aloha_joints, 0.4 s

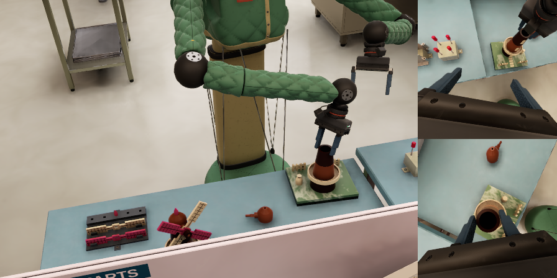R joints 82 18 -100 93 -114 95 138, 787 23 197, 18 -33 -92, -87 -49 0, 51. L joints 20 52 -23 133 -129 81 20, 646 263 290, 49 -29 -82, -50 -87 0, 110. Torso joints 840. Base. Camera 1935 -626 1269, -77 16 -61, 27 96 -8
[0.347, 0.916, -0.408, 2.321, -2.252, 1.408, 0.345, 1.00, 1.423, 0.317, -1.744, 1.624, -1.995, 1.651, 2.416, 0.46, 0.840, 0.000, 0.000, 0.000]

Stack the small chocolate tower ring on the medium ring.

[0.348, 0.916, -0.408, 2.322, -2.252, 1.408, 0.346, 1.00, 1.423, 0.317, -1.744, 1.623, -1.995, 1.651, 2.415, 0.63, 0.840, 0.000, 0.000, 0.000]
